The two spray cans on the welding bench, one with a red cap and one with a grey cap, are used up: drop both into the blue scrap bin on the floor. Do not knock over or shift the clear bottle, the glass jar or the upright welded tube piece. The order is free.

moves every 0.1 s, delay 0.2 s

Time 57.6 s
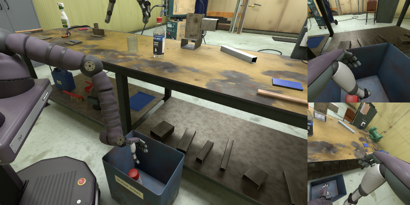C533 R477519418500600500598500522114t515476637i521609641m504609641r487610636l472611618e409463330 L485696415545585475455497411099t516516640i521403641m504401640r488399637l472392619e433562431

L492435489i500499500l500503502
L491440486r500501500
L490447485
L491458485
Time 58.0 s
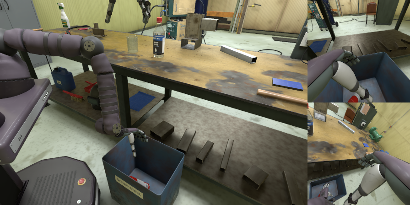C533 R477519418500600500598500522114t515476637i521609641m504609641r487610636l472611618e409463330 L483674412545585475455497411110t516520639i521396641m504395640r488394636l472392620e436541433

L493468487
L495482492
hold
L499497499
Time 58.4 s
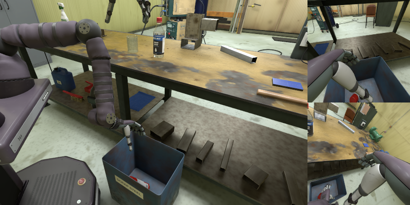C533 R477519418500600500598500522114t515476637i521609641m504609641r487610636l472611618e409463330 L480660408545585475455497411110t516520639i521396641m504395640r488395636l472393620e435530432

hold
hold
hold
hold
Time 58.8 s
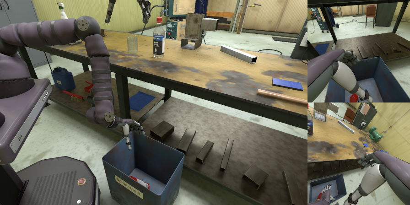C533 R477519418500600500598500522114t515476637i521609641m504609641r487610636l472611618e409463330 L480659407545585474455497411110t516520639i521396641m504395640r488395636l472393620e435530432

hold
hold
hold
hold
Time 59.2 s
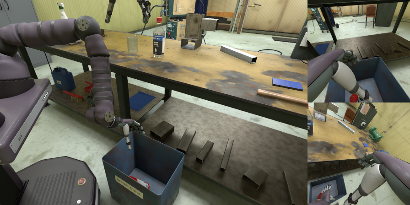C533 R477519418500600500598500522114t515476637i521609641m504609641r487610636l472611618e409463330 L480659407545585474455497411110t516520639i521396641m504395640r488395636l472393620e435530432

hold
hold
hold
hold
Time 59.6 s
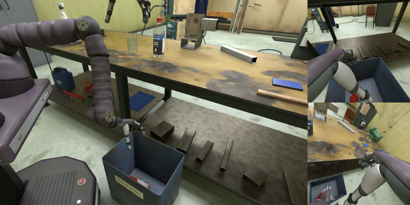C533 R477519418500600500598500522114t515476637i521609641m504609641r487610636l472611618e409463330 L480659407545585474455497411110t516520639i521396641m504395640r488395636l472393620e435530432

done
